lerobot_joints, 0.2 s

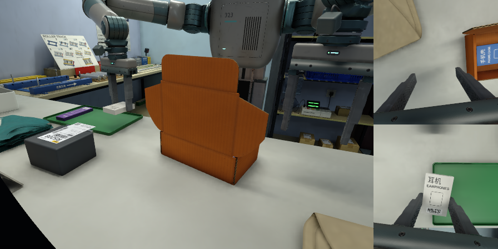R joints 106 59 -122 120 -92 70 -114, 505 -338 86, 1 0 -100, -12 -99 0, 60. L joints 101 43 -107 99 97 -79 42, 623 256 147, 0 0 -100, -23 -97 0, 96. Torso joints 694. Base. Camera 1093 171 311, -86 -36 -37, -40 92 2
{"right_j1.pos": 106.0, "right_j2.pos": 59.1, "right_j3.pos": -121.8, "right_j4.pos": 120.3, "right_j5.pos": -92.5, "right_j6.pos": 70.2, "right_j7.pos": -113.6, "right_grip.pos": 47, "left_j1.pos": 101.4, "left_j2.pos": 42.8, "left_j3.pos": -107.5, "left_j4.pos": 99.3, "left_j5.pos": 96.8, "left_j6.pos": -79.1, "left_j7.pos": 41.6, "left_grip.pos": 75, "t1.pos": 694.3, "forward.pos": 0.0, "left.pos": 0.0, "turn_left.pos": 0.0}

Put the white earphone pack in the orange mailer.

{"right_j1.pos": 107.0, "right_j2.pos": 53.1, "right_j3.pos": -119.4, "right_j4.pos": 121.8, "right_j5.pos": -89.8, "right_j6.pos": 71.3, "right_j7.pos": -86.1, "right_grip.pos": 39, "left_j1.pos": 101.6, "left_j2.pos": 42.8, "left_j3.pos": -107.4, "left_j4.pos": 99.4, "left_j5.pos": 96.9, "left_j6.pos": -79.3, "left_j7.pos": 41.6, "left_grip.pos": 75, "t1.pos": 692.7, "forward.pos": 0.0, "left.pos": 0.0, "turn_left.pos": 0.0}
